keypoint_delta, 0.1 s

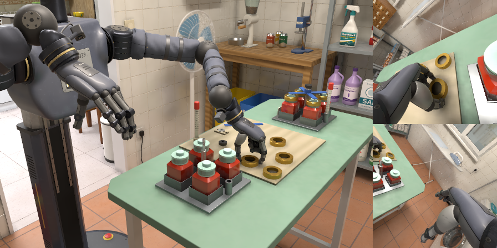R -166 270 625, 0 100 0, 96 0 -28, 96, tips 15 -12 123, 21 106 124, 4 106 125, -13 107 122, -28 104 102. L 199 533 963, 1 100 0, -96 1 27, 34, tips 15 -12 125, 15 -78 125, 6 -44 74, -10 -40 65, -21 -39 59. Base. Camera 557, 0 39 92, 100 1 0

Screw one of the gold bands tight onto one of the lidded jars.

R500500500 L500500500515500496485500504t501479497i502521496m500500497r500500497l501499497 B500500500
